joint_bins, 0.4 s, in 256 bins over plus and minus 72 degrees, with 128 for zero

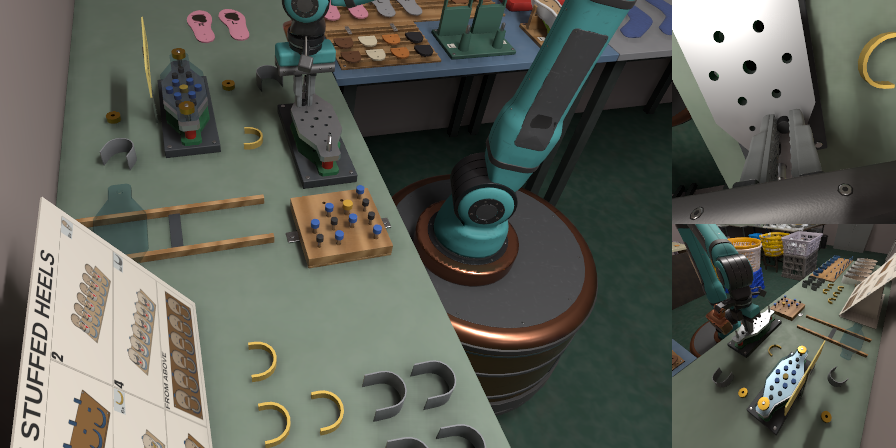R joints 15 -14 126 0 68 71, 471 -113 841, 0 0 -100, 100 6 0, 11. Camera 650 865 1512, -19 -67 -72, -98 20 7

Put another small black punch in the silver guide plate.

128 128 127 128 130 128 61
